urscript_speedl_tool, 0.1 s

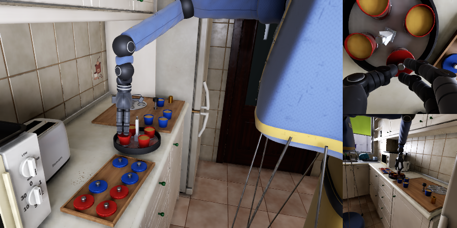R -195 478 973, -5 100 -4, 15 -4 -99, 5, tips 0 -15 176, 15 17 179, -15 8 177. Base. Camera 1462, 2 38 93, 100 -4 0

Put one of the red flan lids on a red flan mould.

speedl(in_tool([0.000, 0.000, 0.000, 0.00, 0.00, 0.00]), a=5)
rq_move(237)
set_thumb([0.000, -0.015, 0.000])
set_index([0.000, 0.015, 0.000])
set_middle([0.000, 0.020, 0.000])
set_base([0.000, 0.000, 0.00])
